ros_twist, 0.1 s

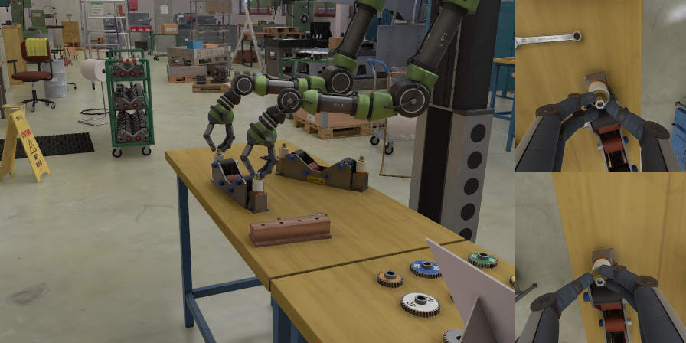R 643 -302 127, 9 -1 -100, -100 1 -9, 12, tips 0 -19 145, 12 7 144, -12 15 147. L 613 7 125, 9 -4 -99, 97 -23 10, 12, tips 0 17 144, 12 -15 146, -12 -9 144. Base. Camera 1146 1385 595, -34 -89 -30, -93 36 0

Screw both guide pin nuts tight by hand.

right_twist: {linear: {x: 0.000, y: 0.000, z: 0.000}, angular: {x: 0.00, y: 0.00, z: 0.00}}
right_gripper: {position: 0.019}
right_thumb: {thumb_x: 0.000, thumb_y: 0.000, thumb_z: 0.000}
right_index: {index_x: 0.000, index_y: 0.000, index_z: 0.000}
right_middle: {middle_x: 0.000, middle_y: 0.000, middle_z: 0.000}
left_twist: {linear: {x: 0.000, y: 0.000, z: 0.000}, angular: {x: 0.00, y: 0.00, z: 0.00}}
left_gripper: {position: 0.017}
left_thumb: {thumb_x: 0.000, thumb_y: 0.006, thumb_z: 0.010}
left_index: {index_x: 0.000, index_y: 0.000, index_z: 0.000}
left_middle: {middle_x: 0.000, middle_y: -0.013, middle_z: 0.004}
cmd_vel: {linear: {x: 0.000, y: 0.000}, angular: {z: 0.00}}
